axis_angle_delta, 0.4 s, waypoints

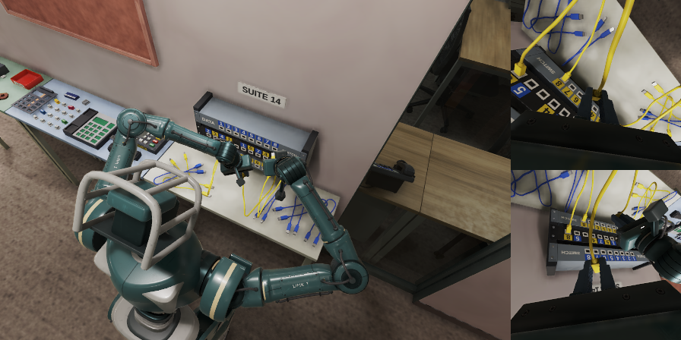R 448 -172 1153, 56 40 -72, -57 82 1, 14. L 471 -46 974, 35 -15 -93, -46 83 -31, 14. Base. Camera -128 -345 1929, 54 23 -81, 44 -90 4

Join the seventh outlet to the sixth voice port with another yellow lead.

right position: -0.5 -6.5 -11.4; rotation: -0.37 0.61 -0.70 15.9; gripper: 0.0
left position: 1.9 -0.5 -2.9; rotation: 0.57 -0.63 -0.53 24.8; gripper: 0.0
base: 0.0 0.0 0.0
